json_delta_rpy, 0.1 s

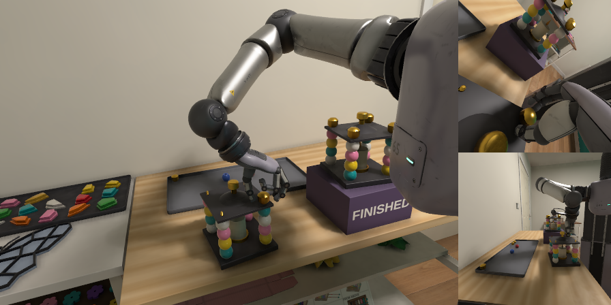R 305 -165 953, 0 0 -100, -97 -23 0, 35, tips 12 16 105, 20 63 106, 5 63 105, -9 34 55. Base. Camera 255 316 1239, 22 -91 -36, -98 -20 -9

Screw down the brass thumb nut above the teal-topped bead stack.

{"arm": {"rotation": {"roll": 0.1, "pitch": -0.2, "yaw": 12.0}, "grip": 0.41, "thumb": {"thumb_x": 0.4, "thumb_y": 2.5, "thumb_z": -0.3}, "index": {"index_x": 0.0, "index_y": -2.5, "index_z": 0.0}, "middle": {"middle_x": 0.0, "middle_y": -2.4, "middle_z": 0.0}}}
